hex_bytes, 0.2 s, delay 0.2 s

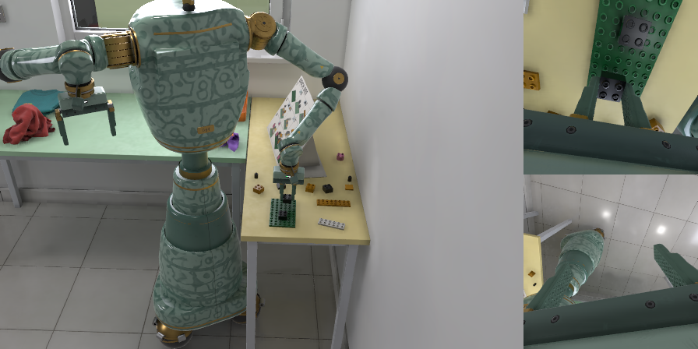R -432 706 1188, 1 100 0, -91 0 -42, 110. L 123 1178 1567, 0 100 0, -100 0 6, 30. Base. Camera 1233, 1 57 82, 100 -2 0

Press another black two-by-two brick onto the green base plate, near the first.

800800800800800800000807817827800800800FFF800800800
